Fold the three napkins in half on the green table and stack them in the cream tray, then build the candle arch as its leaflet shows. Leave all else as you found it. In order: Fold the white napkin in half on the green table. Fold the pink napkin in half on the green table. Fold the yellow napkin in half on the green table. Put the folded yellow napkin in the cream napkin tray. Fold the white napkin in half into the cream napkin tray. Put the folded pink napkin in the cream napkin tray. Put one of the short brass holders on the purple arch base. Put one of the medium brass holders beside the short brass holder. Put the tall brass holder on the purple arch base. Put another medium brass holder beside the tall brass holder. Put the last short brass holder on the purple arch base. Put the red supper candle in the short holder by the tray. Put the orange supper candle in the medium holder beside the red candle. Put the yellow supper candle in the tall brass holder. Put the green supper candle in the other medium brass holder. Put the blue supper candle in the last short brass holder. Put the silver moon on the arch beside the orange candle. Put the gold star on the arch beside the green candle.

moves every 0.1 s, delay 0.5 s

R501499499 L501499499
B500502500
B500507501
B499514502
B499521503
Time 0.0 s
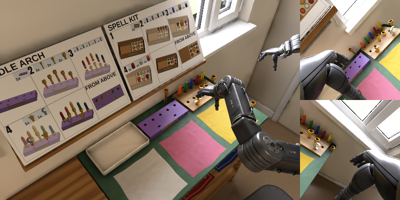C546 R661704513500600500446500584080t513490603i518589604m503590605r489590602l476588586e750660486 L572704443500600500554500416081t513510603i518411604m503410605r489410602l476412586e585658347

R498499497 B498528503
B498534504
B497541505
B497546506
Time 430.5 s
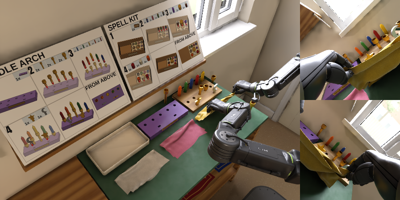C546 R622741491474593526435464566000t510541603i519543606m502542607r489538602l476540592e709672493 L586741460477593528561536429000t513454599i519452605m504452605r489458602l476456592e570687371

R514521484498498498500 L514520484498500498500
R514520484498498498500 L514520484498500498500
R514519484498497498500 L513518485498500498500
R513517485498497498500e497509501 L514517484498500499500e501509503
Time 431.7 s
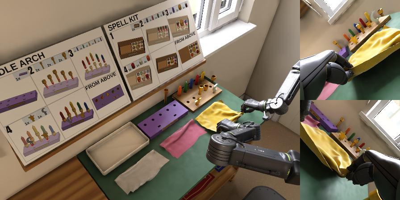C546 R635761475478596519428471563000t510541602i519543606m502542608r489538602l476540592e707683496 L600761444482596522562529427000t513453599i519452605m504452605r489458602l476456592e570692374

R509508489 L508507490e515484523
Le509490513
hold
hold
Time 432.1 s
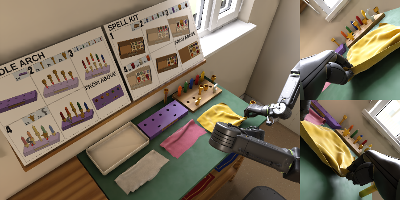C546 R639765471480596518428473563000t510541602i519543606m502542608r489538602l476540592e705686496 L603765440483596521563527427000t513453599i519452605m504452605r489458602l476456592e573686381

hold
hold
hold
L501500499
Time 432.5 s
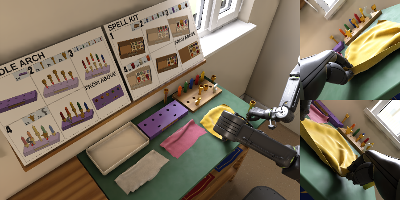C546 R642768468480597517427474564000t510541602i519543606m502542608r489538602l476540592e704689496 L606768437483597519563525427000t513453599i519452605m504452605r489458602l476456592e578680389

R500499499
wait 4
B499500500
B490500500
B475500500
B461500499
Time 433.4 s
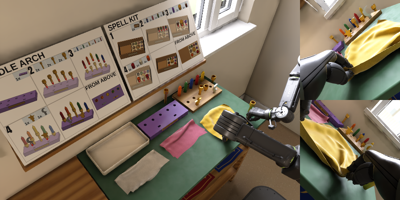C546 R641768467480597517427474564000t510541602i519543606m502542608r489538602l476540592e704689496 L606768437483597519563525427000t513453599i519452605m504452605r489458602l476456592e578680389

B454500499
B458500499
B471500500
hold
hold
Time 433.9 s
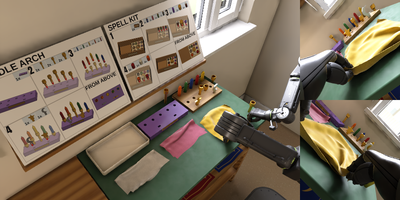C546 R645768463481597517427475564000t510541602i519543606m502542608r489538602l476540592e710689489 L610768432484597519563525427000t513453599i519452605m504452605r489458602l476456592e584680383

hold
hold
hold
hold
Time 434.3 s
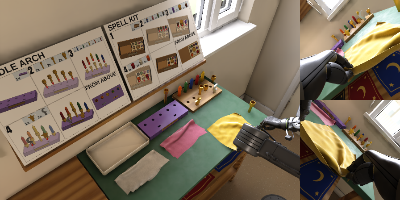C546 R656767451480596518428473564000t510541602i519543606m502542608r489538602l476540592e718689480 L621767420483597520563526427000t513453599i519452605m504452605r489458602l476456592e592680374

hold
hold
hold
L501499499
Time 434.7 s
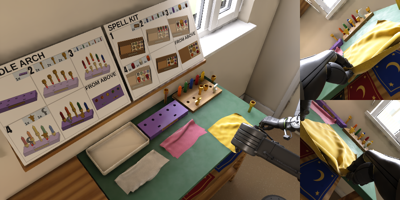C546 R655768452481597517427474564000t510541602i519543606m502542608r489538602l476540592e718689480 L619768421484597519563525427000t513453599i519452605m504452605r489458602l476456592e592680374

R501497499 L501497499
R500494500499501499500 L499493501
R498490502 L498488502499500499500
R498487502498502498500 L497485503
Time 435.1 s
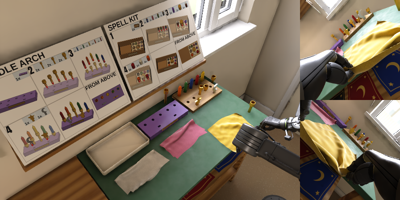C546 R655768452481597517427474564000t510541602i519543606m502542608r489538602l476540592e718689480 L620768421483597519563525427000t513453599i519452605m504452605r489458602l476456592e592680373

R497485503 L496484504498500498500
R497485504498502498500 L496484505498500498500e501481491
R496486505498502498500 L495483506498500498500
R495486506498502498500 L495483506498500498500
